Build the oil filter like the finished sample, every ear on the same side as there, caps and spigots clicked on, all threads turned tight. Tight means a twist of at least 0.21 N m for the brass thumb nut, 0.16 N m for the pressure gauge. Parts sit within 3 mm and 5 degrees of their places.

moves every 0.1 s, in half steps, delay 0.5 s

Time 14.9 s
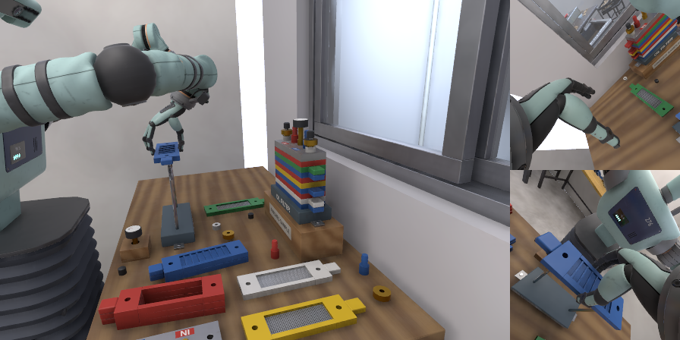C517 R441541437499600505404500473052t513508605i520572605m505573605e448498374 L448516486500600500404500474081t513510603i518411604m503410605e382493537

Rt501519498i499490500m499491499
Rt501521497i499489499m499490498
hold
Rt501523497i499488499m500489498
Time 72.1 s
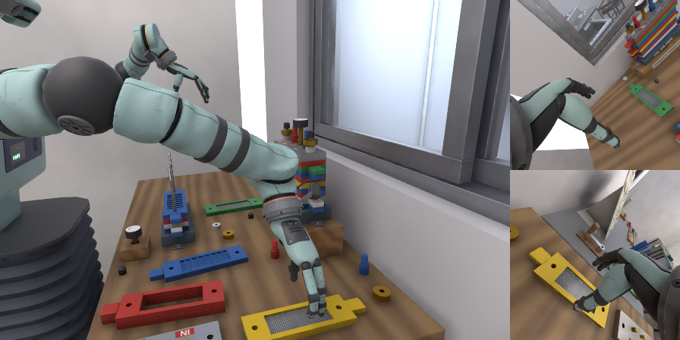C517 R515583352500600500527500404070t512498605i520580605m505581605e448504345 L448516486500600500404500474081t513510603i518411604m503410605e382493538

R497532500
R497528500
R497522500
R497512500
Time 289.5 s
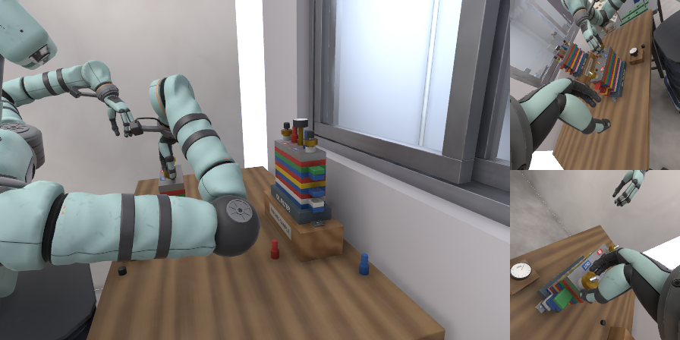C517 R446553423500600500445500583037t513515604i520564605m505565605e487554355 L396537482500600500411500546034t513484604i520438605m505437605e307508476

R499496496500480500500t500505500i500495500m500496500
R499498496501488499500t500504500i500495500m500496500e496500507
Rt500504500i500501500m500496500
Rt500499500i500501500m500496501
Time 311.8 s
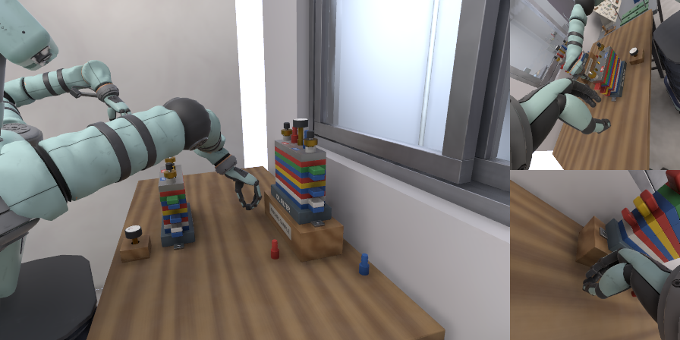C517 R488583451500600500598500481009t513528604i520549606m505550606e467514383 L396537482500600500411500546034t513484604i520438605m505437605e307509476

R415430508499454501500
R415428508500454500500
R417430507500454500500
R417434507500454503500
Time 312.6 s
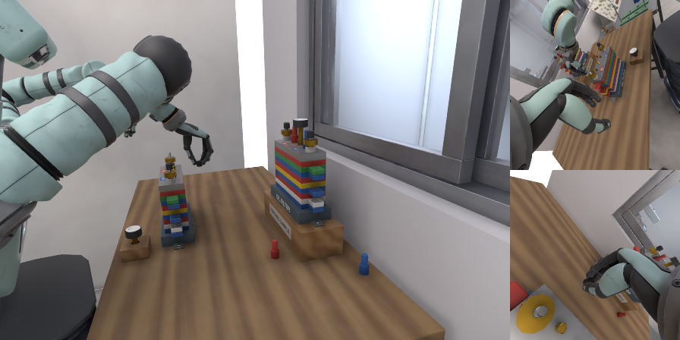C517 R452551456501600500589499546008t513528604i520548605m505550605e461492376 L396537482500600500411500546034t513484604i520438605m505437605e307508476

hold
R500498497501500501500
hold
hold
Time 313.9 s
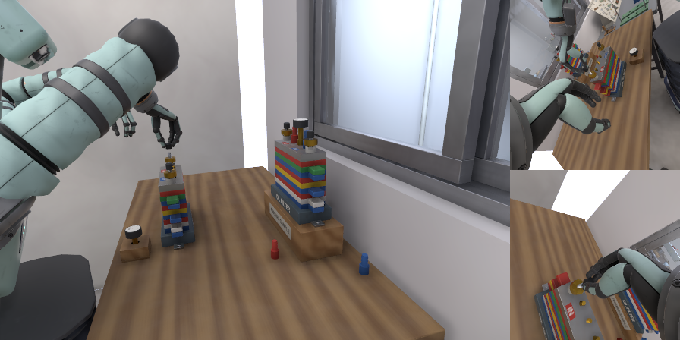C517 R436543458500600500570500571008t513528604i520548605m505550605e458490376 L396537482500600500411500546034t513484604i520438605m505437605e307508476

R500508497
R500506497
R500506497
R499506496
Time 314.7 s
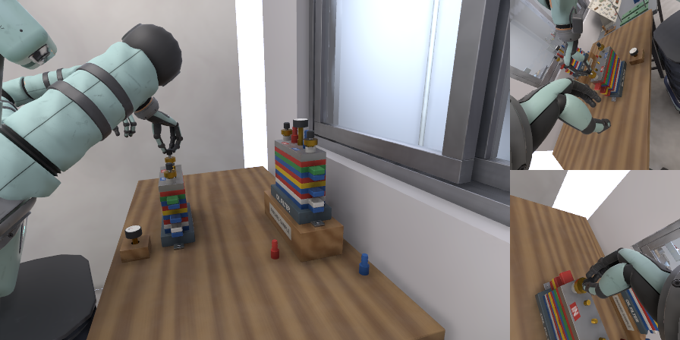C517 R436547458500600500570500571008t513528604i520548605m505550605e459491377 L396537482500600500411500546034t513484604i520438605m505437605e307508476

Rt500508498i500497499m500496499
R500502497t500503500i500499500m500498500
Rt500499500i500501500m500501500
Rt500499500i500502500
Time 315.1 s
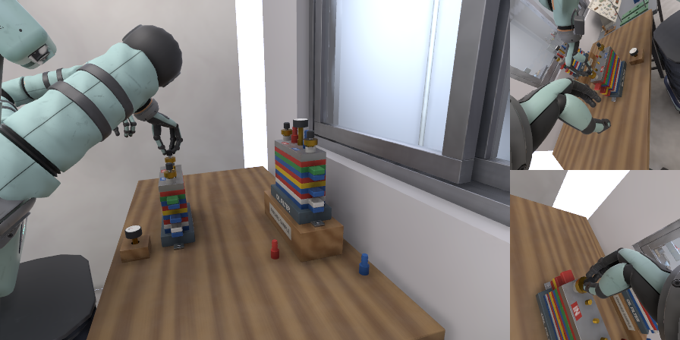C517 R436547458500600501570500571008t513528604i520548605m505550605e459492377 L396537482500600500411500546034t513484604i520438605m505437605e307508476

Rt500498500i500502500m500502500
R500496497t500498500i500503500m500503500
R499490496t500495500i500507500m500506500
R499478496t500494500i500509500m500508500
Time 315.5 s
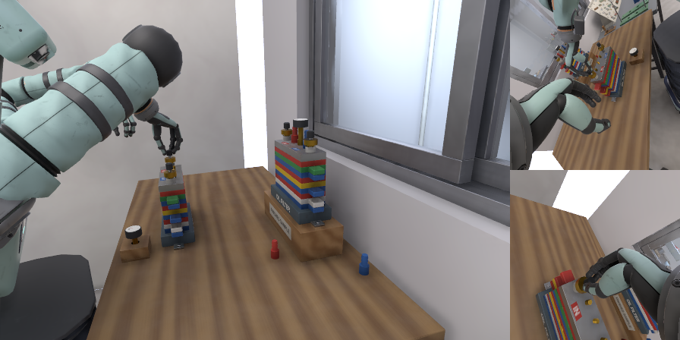C517 R436547458500600501570500571010t513527605i520548605m505550606e459492377 L396537482500600500411500546034t513484604i520438605m505437605e307508476

R501470499
R510474504i500504500
R517482511i500502500
R521494513
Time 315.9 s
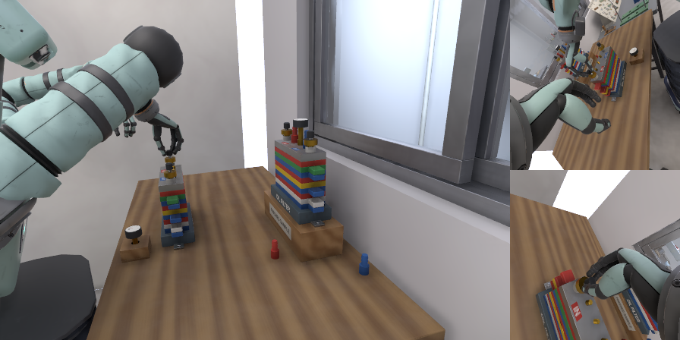C517 R436547458500600500570500571017t513524605i520552605m505554605e459492377 L396537482500600500411500546034t513484604i520438605m505437605e307508476

R518504510
R511506506
R503506500
R500506497
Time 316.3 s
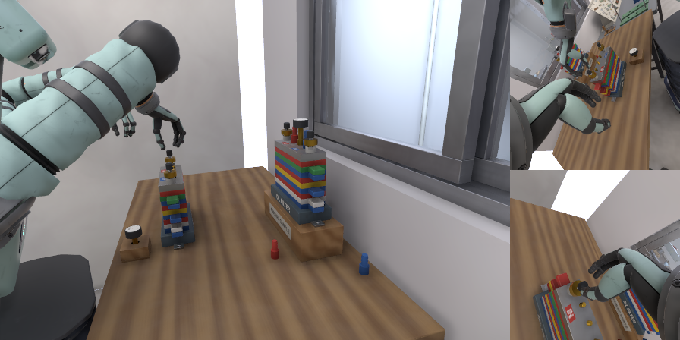C517 R438543459500600500570500571028t513519605i520560605m505560606e458490376 L396537482500600500411500546034t513484604i520438605m505437605e307508476

R500508497t500499500
R501512499
R501516499
R503520500499500499500t500498500
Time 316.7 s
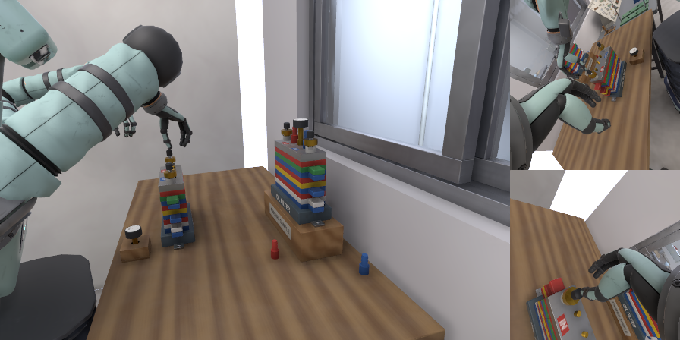C517 R441544461500600500570500571028t513519605i520560605m505560606e459492377 L396537482500600500411500546034t513484604i520438605m505437605e307508476

R503522500
R501522499
hold
hold
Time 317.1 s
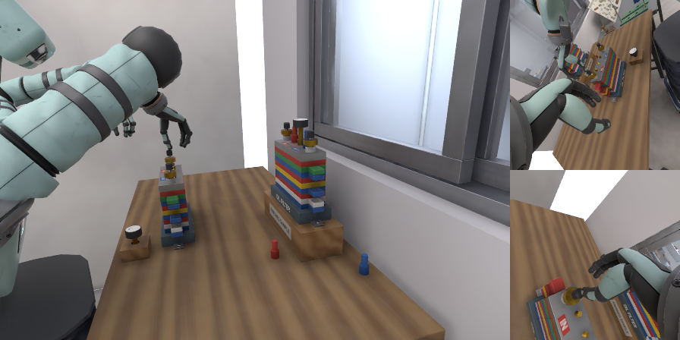C517 R441544461499600500570500571027t513520604i520560605m505560606e459492377 L395537481500600500411500546034t513484604i520438605m505437605e307508476

hold
R506500494500504497500
R517482483500512497500t500499502
R542488458503530497500e517486475
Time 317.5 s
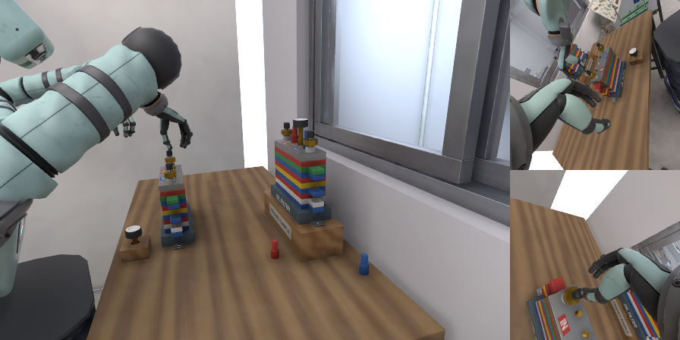C517 R441545461499600500570501571028t513519604i520560605m505560606e459493378 L395537481500600500411500546034t513484604i520438605m505437605e308508477

R565504429503548497500t499501500
R576524418501554499500
R579534418500556500500t500501499
R581542419499558499500
R581544419499558499500
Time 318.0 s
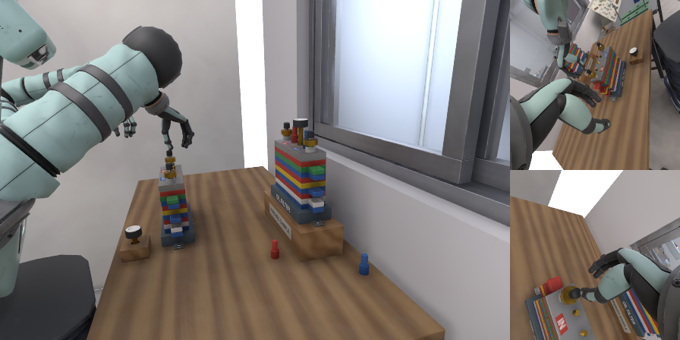C517 R444544459499600499575501566030t513517605i520560605m505560606e461491375 L396537482500600499411500546034t513484604i520438605m505437605e308508476

R581544419499558501500
R579542418499558501500t500499500i500501500m500501500
R579542418499556499500e535526470
R581542419499556499500t500499500
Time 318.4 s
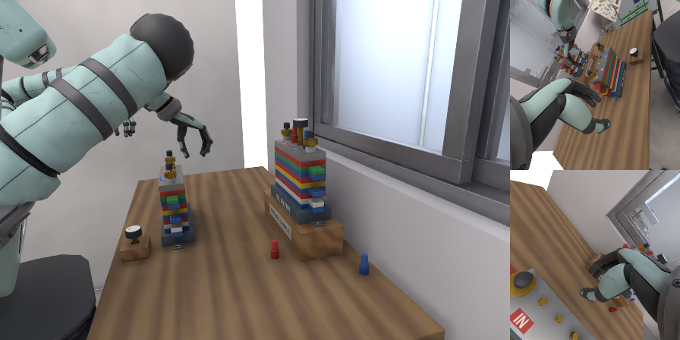C517 R461550443500600501595500531029t513519604i520560605m505560606e468490366 L396537482500600500411500546034t513484604i520438605m505437605e307508476

R581542419499558501500
R579542421499558501500
R576546421499556499500
R569548428499550499500
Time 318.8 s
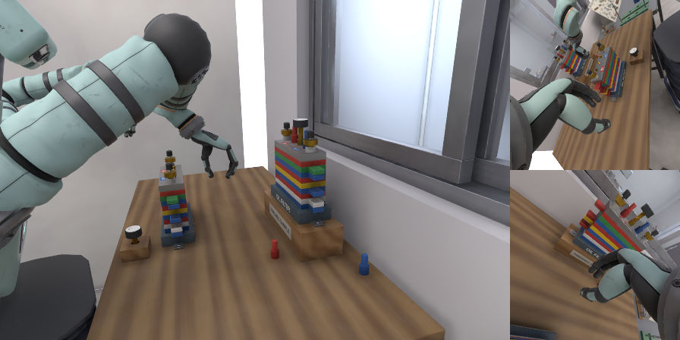C517 R479560426500600501599500488029t513518604i520561605m505561606e476493358 L396537482500600500411500546034t513484604i520438605m505437605e307508476

R548546449500534500500
R525540472500518500500
R510522487
R501506496
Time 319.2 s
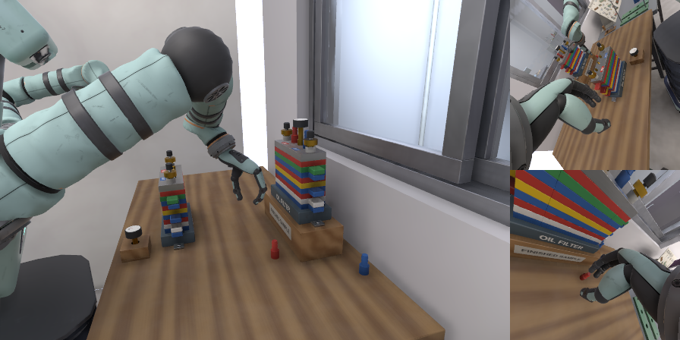C517 R496569409499600500585501448030t512518604i520561605m505561606e483499350 L396537482500600500411500546034t513484604i520438605m505437605e307508476

hold
hold
hold
R499518499
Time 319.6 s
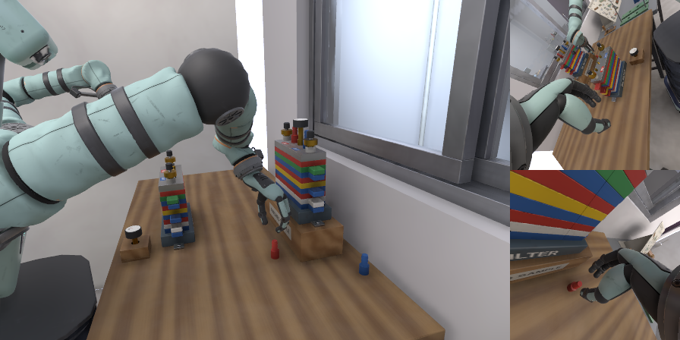C517 R506579399499600500571500430031t512518604i520561605m505561606e486505348 L396537482500600500411500546034t513484604i520438605m505437605e307508476

R499536499500502500500
R500542497
R500540497
R500536497
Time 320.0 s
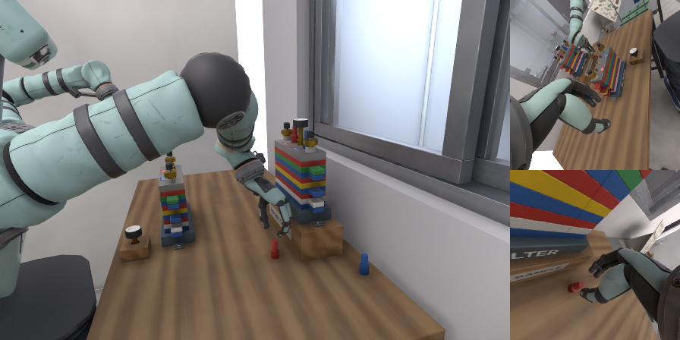C517 R506580399500600500572500430031t512518604i520561605m505561606e486505348 L396537482500600500411500546034t513484604i520438605m505437605e307508476

R499530496
R497516497
hold
hold
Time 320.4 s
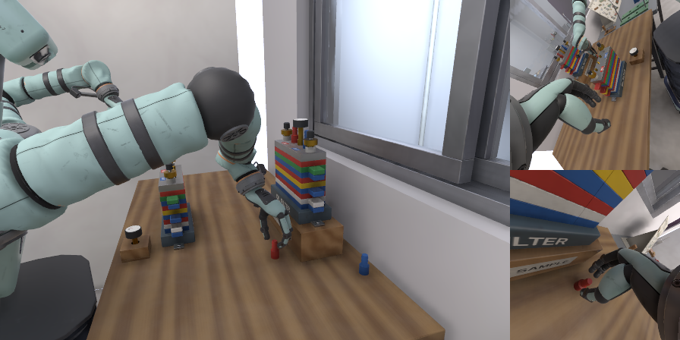C517 R506589400500600500571500430031t512518604i520561605m505561606e488511350 L396537482500600500411500546034t513484604i520438605m505437605e307508476

R500496497
hold
hold
R500498497t500505500i500495500m500494500
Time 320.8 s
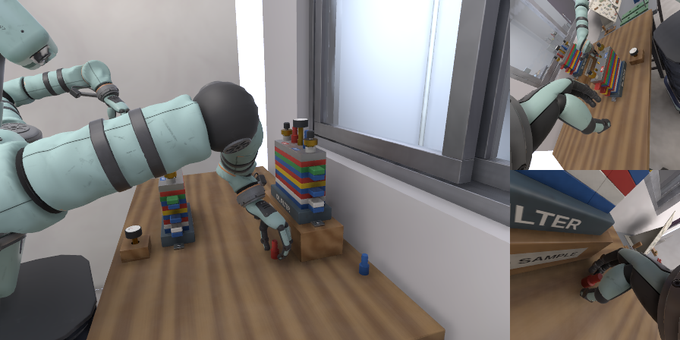C517 R505593400500600500571500430031t512518604i520561605m505561606e488513351 L396537482500600500411500546034t513484604i520438605m505437605e307508476

R500500497
Ri500495500m500494499
Rt500504500i500495500m500494499
Rt500504500i500495500m500495500
Ri500495500m500496500
Rt500501500i500495500
Rt500499500i500495500m500501500
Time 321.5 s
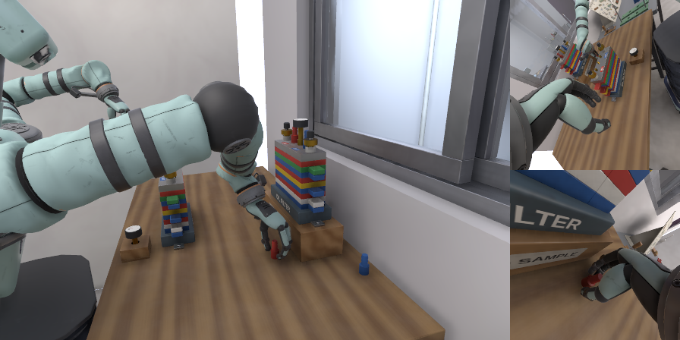C517 R506593399500600500571500430022t513522604i520557605m505556606e488514351 L396537482500600500411500546034t513484604i520438605m505437605e307508476

R499494499t500503499i499499499m500499499
R499488499t501509498i499499499m500496499
R499474499t501510498i499498499
R494456500500496500500t501507498m500497499
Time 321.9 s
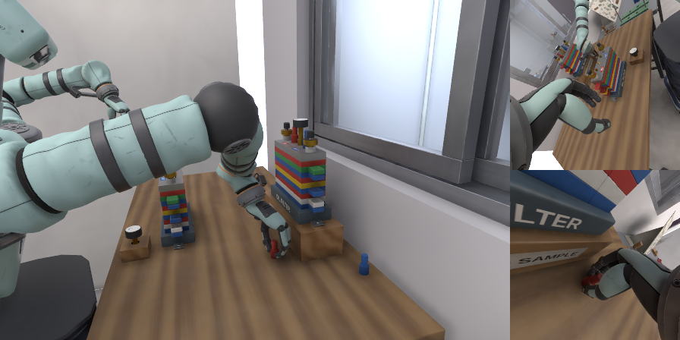C517 R506593399500600500571500430014t513524605i520552605m506551605e488514351 L396537482500600500411500546034t513484604i520438605m505437605e307508476

R479432513500490500500t501507498m499496498e487462499
R460414525500484500500e483454506
R445414538500476500500t500507498
R435424548500470500500t500508498i499496498
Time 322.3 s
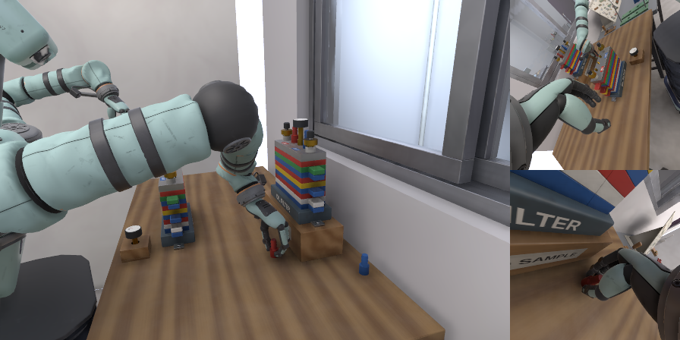C517 R506592400500600500571500430013t513525604i520551605m506551605e488512350 L396537482500600500411500546034t513484604i520438605m505437605e307508476

R432428551500468500500t500509498i499495498m500496498
R429428551500468500500
R429428551500468500500
R429428551500466500500
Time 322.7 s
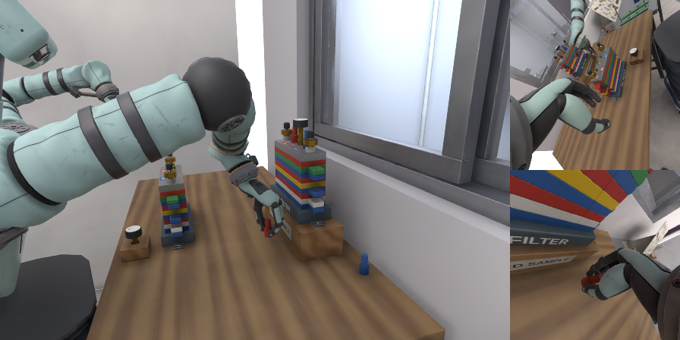C517 R500577404500600500577500437012t513525604i520551606m505551605e484502351 L396537482500600500411500546034t513484604i520438605m505437605e307508476

R428428549501466501500t500510497m500495498
R428430549501468501500
R428434552500468500500
R425444555500464500500
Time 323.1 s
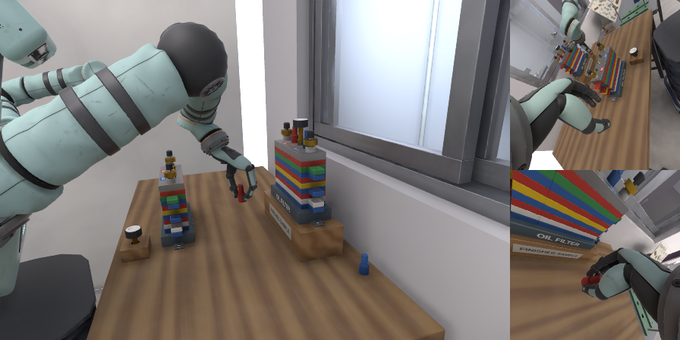C517 R485561416500600500590499457012t513525604i520550605m505550605e475491357 L396537482500600500411500546034t513484604i520438605m505437605e307508476

R419466561501462501500
R415490562501460501500e466512548
R417514561501460499500e473526552
R425532555503464500500e475530551
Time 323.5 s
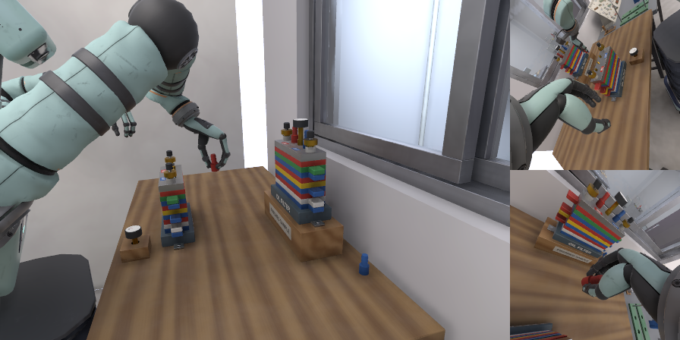C517 R469546428500600500598500481012t513526604i520550605m505550605e465483363 L396537482500600500411500546034t513484604i520438605m505437605e307508476

R448536538501476501500e484528538
R470532518501486501500
R486518506
hold
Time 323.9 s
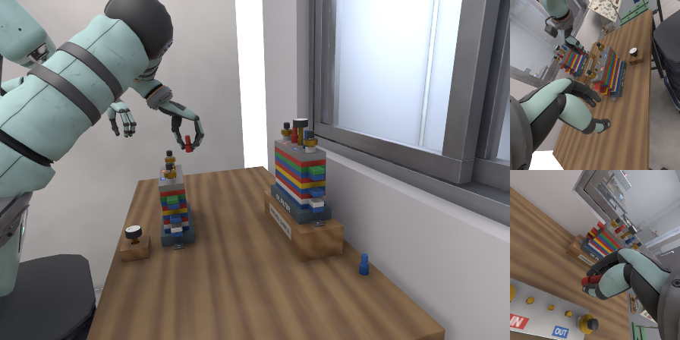C517 R451541441500600499599500511012t513526604i520550605m505550605e456484373 L396537482500600500411500546034t513484604i520438605m505437605e307508476

hold
hold
hold
hold
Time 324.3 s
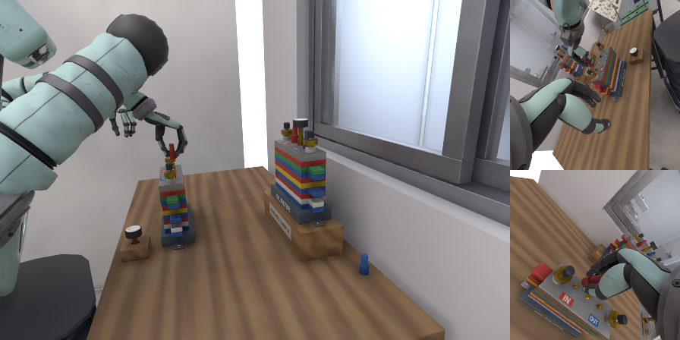C517 R441548449500600500596500527012t513526604i520550605m505550605e454488378 L396537482500600500411500546034t513484604i520438605m505437605e307508476

hold
R501498499496500499500
R501500499492500497500
R499500499489500497500
R499498499489500497500
hold
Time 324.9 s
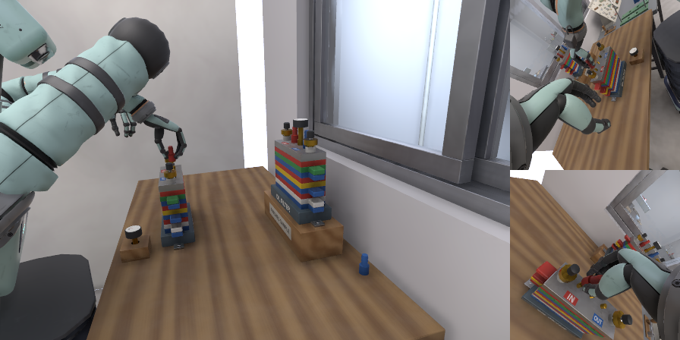C517 R440549449500600500596500527012t513526604i520550605m505550605e454488378 L396537482500600500411500546034t513484604i520438605m505437605e307508476

hold
R500496497500500500500
hold
hold
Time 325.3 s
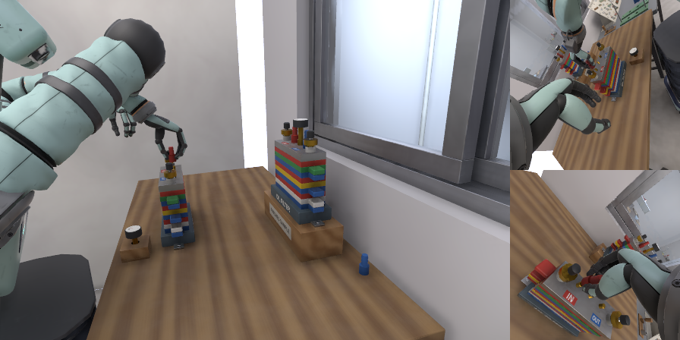C517 R441549449502600492596500527012t513526604i520550605m505550605e451488381 L396537482500600500411500546034t513484604i520438605m505437605e307508476

hold
R500502497
R500508497
R499510496
R499508496
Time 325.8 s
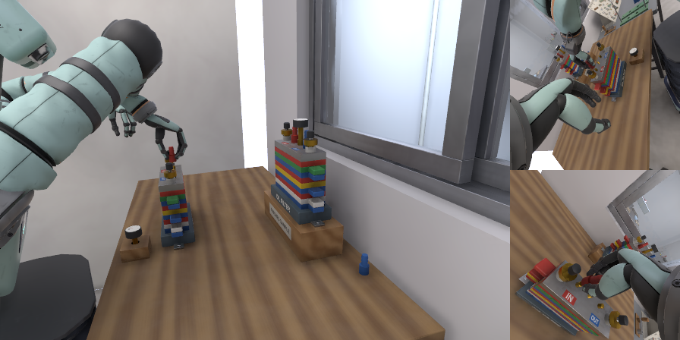C517 R441549449502600491596500527012t513526604i520550605m505550605e450488381 L396537482500600500411500546034t513484604i520438605m505437605e307508476

R500506497
R500506497
R500506497t499510497
R500508497
R500508497
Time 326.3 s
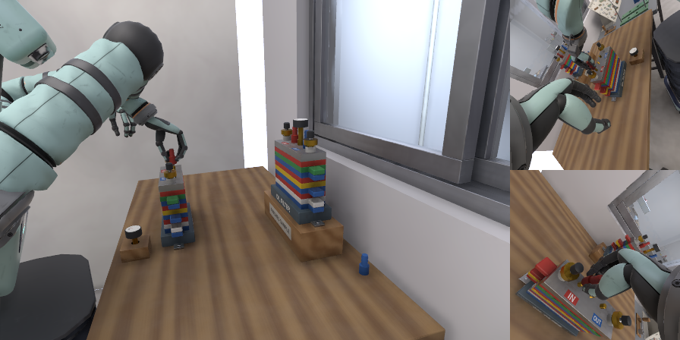C517 R441551449502600491596500527012t513526604i520550605m505550605e451489381 L396537482500600500411500546034t513484604i520438605m505437605e307508476

R500506497
R500506497
R500504497
hold
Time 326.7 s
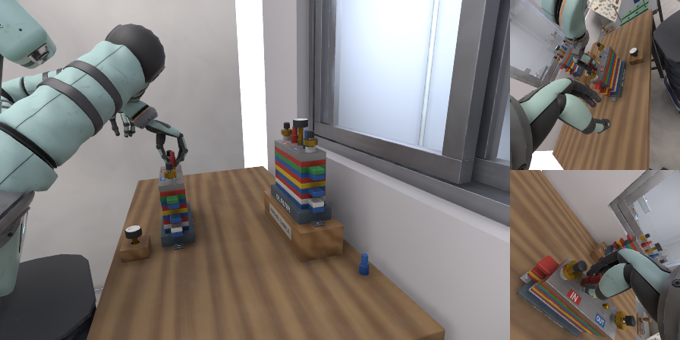C517 R441553449502600491596500527012t512526604i520550605m505550605e451491382 L396537482500600500411500546034t513484604i520438605m505437605e307508476

R500496497
hold
R500498497
hold
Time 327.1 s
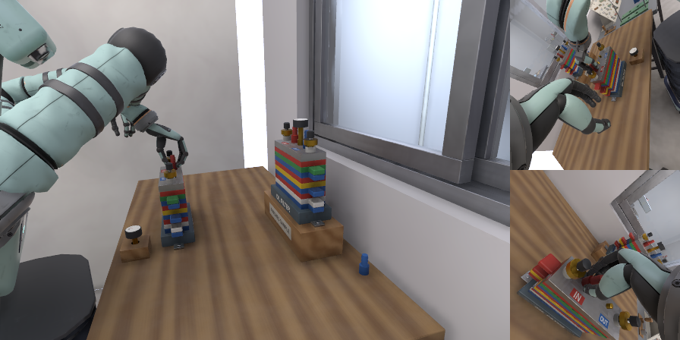C517 R441555449502600491596500527011t512526604i520550605m505550605e451491382 L396537482500600500411500546034t513484604i520438605m505437605e307508476

hold
hold
Rt501508498i500498500m500496499
R499500496t500503500i500499500m500498500
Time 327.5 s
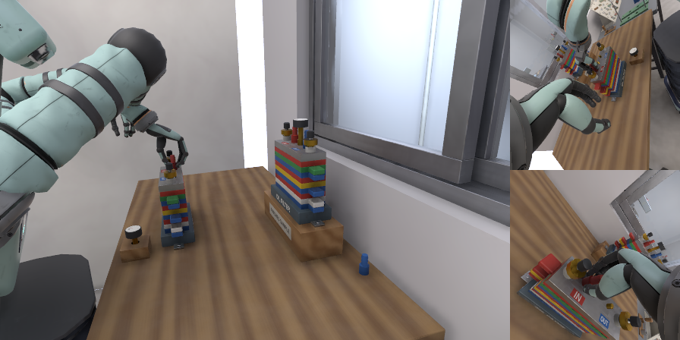C517 R441555449502600491596500527012t511526604i520550605m505550605e451491382 L396537482500600500411500546034t513484604i520438605m505437605e307508476

Rt500499500i500501500m500501500
R500498497t500499500
R500496497t500498500i500502500m500502500
R500492497t500498500i500503500m500502500
R500478497t500495500i500506500m500506500
R499466496t501494500i500508500m500508500
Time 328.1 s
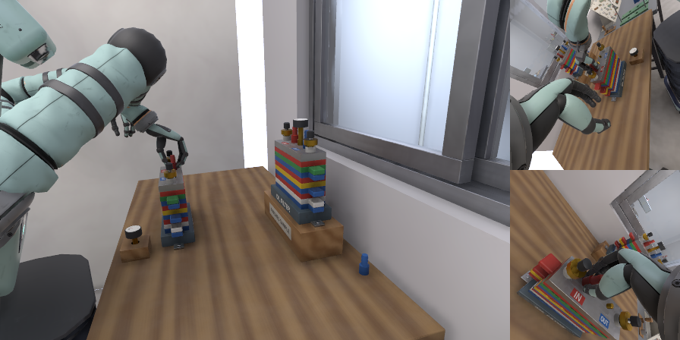C517 R441555449502600491596500527013t511525604i520550605m505551605e451491382 L396537482500600500411500546034t513484604i520438605m505437605e307508476

R499458496i500507500m500507500
R500458497
R510464499504500501500i500502500
R521476499510500501500
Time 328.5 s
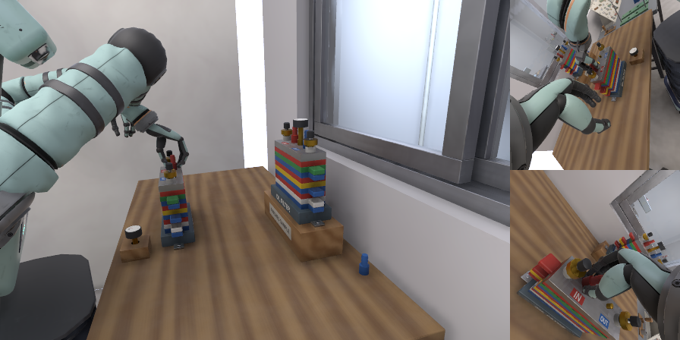C517 R441554449502600491596500527018t511523604i520553605m505553605e451490382 L396537482500600500411500546034t513484604i520438605m505437605e307508476

R527492499511500503500i500501500
R527502499511500503500
R517508497
R506506497
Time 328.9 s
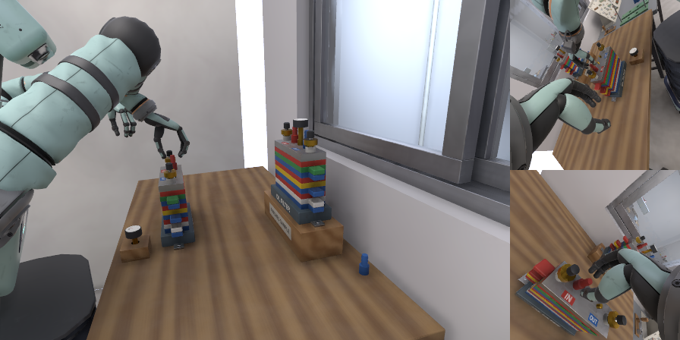C517 R441546449502600492596500527030t512517604i520561605m505561605e450486379 L396537482500600500411500546034t513484604i520438605m505437605e307508476

R500506497
R499508499t501500500
R500512497
R503516497
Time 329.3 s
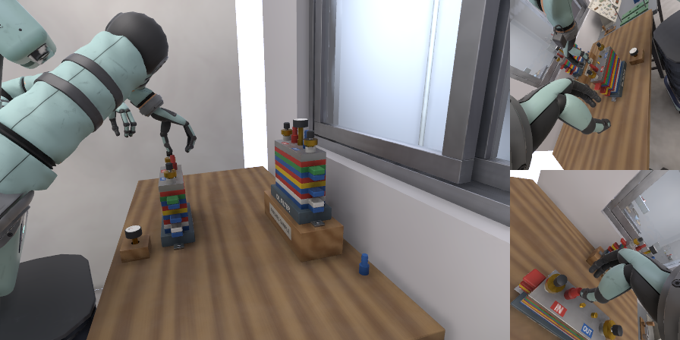C517 R447545450500600500596500527031t512517604i520562605m505561605e455487376 L396537482500600500411500546034t513484604i520438605m505437605e307508476

R503520500t501498501
R503524500
hold
hold
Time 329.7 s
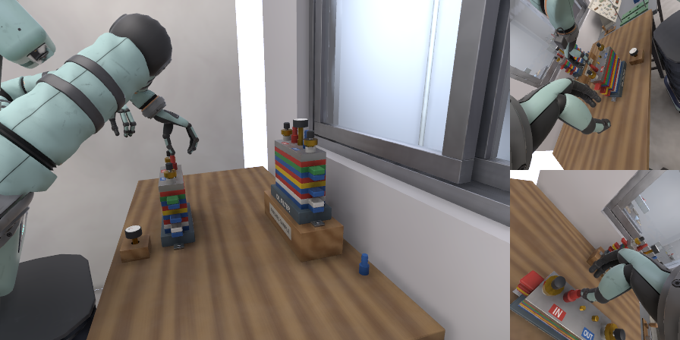C517 R447546450500600500596500527031t512518604i520562605m505561605e456488377 L395537482500600500411500546034t513484604i520438605m505437605e307508476

R501508499
R501494499
R501472499t501499501
R497450497
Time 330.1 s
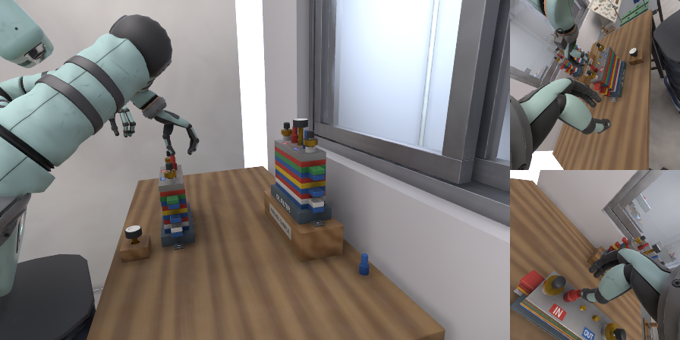C517 R447547450499600500596501527031t512517604i520562605m505561605e456488377 L395537481500600500411500546034t513484604i520438605m505437605e308508477

R496450493t500501500
R496462493
R499480496
R501494499
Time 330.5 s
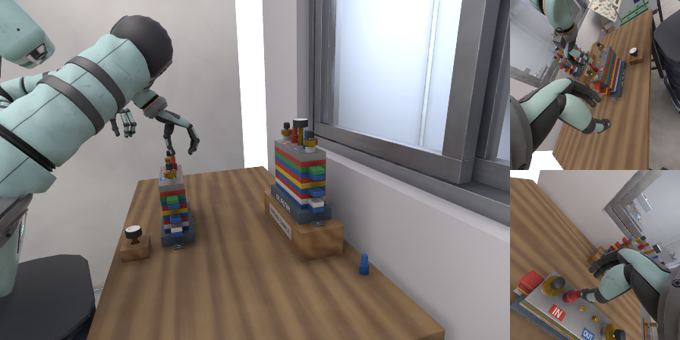C517 R448546450499600499596501527033t513516605i520562605m505561605e455487376 L396537482500600500411500546034t513484604i520438605m505437605e308508477

hold
hold
R499496496 L499494496
R497484494e493486499 L497484494e499472493
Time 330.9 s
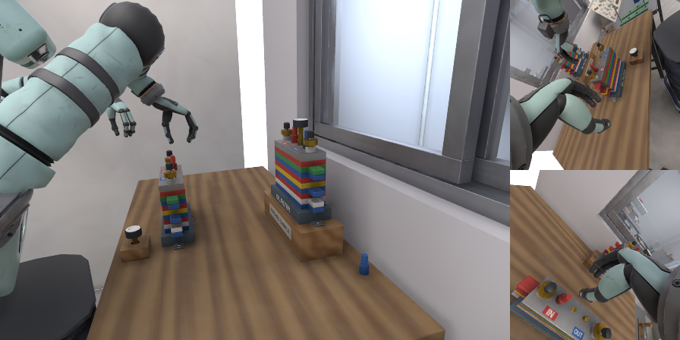C517 R447537450500600500596500527032t513516605i520562605m505561605e453483374 L395537482500600500411500546034t513484604i520438605m505437605e307508476

R494466494501500499500e479462493 L496468496501500499500e497440483
R494450494e469444491 L494452494e496422482
R496444493e466442491 L496444493e501422487
R499446496e472448494 L499448496e504432493
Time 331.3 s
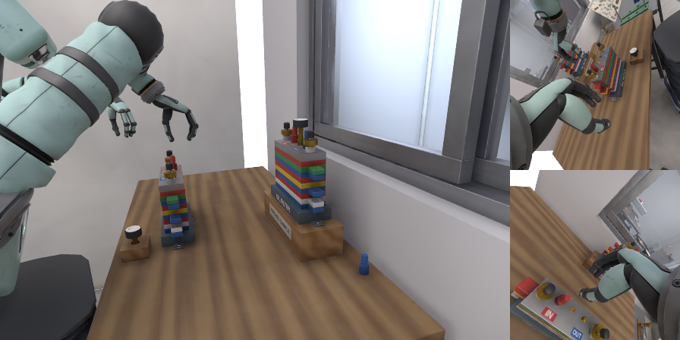C517 R447537450500600499596500527032t513517605i520562605m505561605e453483374 L396537482500600500411500546034t513484604i520438605m505437605e307508476

R503460500e480458497 L501460499e503446500
R504464501e482460499 L504462501e504448501
R503464500e483460500 L504464501e504448501
R501472499e484464501 L501472499e504448501
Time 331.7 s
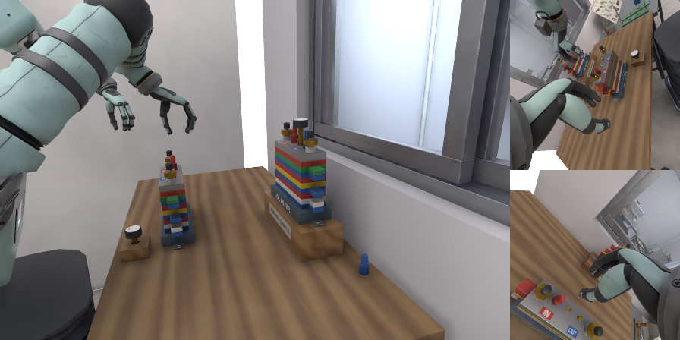C517 R447529450501600500596499527032t513517605i520562605m505561605e447472372 L395529481501600500411500546034t513484604i520438605m505437605e306493472

R503488497e490476504 L500486497500500500500e506460500
Re496494504 Le506480500
R501500499500500503500
L503496500
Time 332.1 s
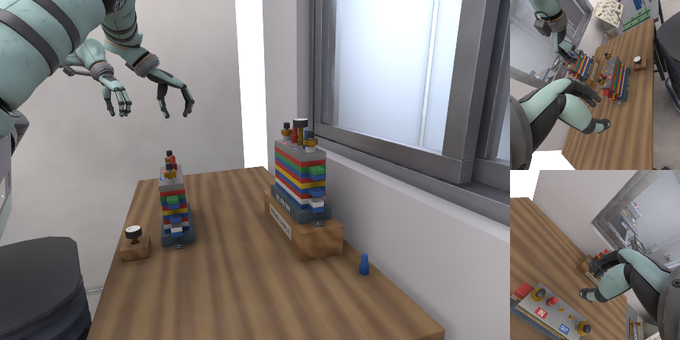C517 R447520450501600500596499527032t513517605i520562605m505561605e442462371 L395520482500600500411500546034t513484604i520438605m505437605e307480472

hold
hold
R497496494
R496500499503498506500 L497496494
